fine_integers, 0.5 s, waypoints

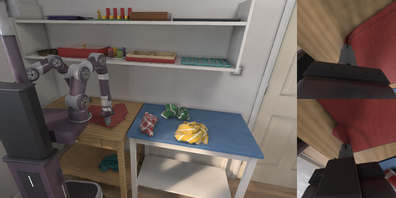R 279 -270 828, -7 0 -100, 82 -57 -6, 3. L 357 -12 828, -6 0 -100, 67 -74 -4, 2. Base. Camera -748 -674 1537, 90 8 -42, 10 -100 1
27924,-27020,82845,-27556,-14378,988,345,35699,-1222,82761,-29063,-11251,810,229,0,0,0

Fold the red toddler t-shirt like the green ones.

24647,-26652,82987,-26799,-13990,3015,40,32401,-853,82938,-28592,-11064,2306,0,3,1,-1
